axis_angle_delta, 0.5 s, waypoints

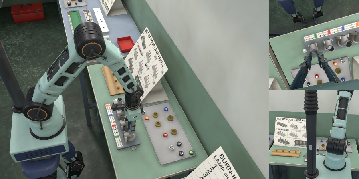R 408 8 108, -1 0 -100, -4 100 0, 22. Base. Camera 203 -697 1182, 20 65 -73, 97 -25 4

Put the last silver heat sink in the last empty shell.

position: 0.0 0.0 -0.4; rotation: -0.07 -0.01 1.00 0.3; gripper: 1.3
